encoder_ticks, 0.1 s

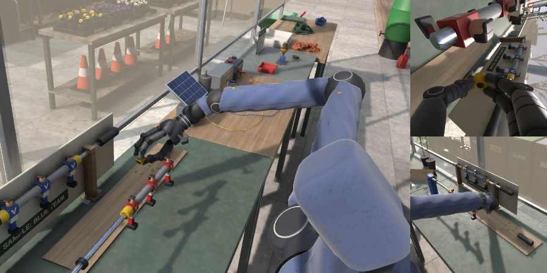R joints 49 119 -70 103 -14 47 71, 525 -776 992, 65 51 -56, 42 37 83, 19, tips 0 -20 176, 15 21 178, -15 21 178. Torso joints 562. Base. Camera 309 392 1739, 0 -88 -48, -99 -6 10
2601,3400,1257,3225,1889,2577,2856,19,0,-20,176,15,21,178,-15,21,178,562,0,0,2048

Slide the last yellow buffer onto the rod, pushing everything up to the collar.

2677,3396,1165,3178,1935,2687,2911,4,0,-1,168,15,7,172,-15,5,172,562,0,0,2048
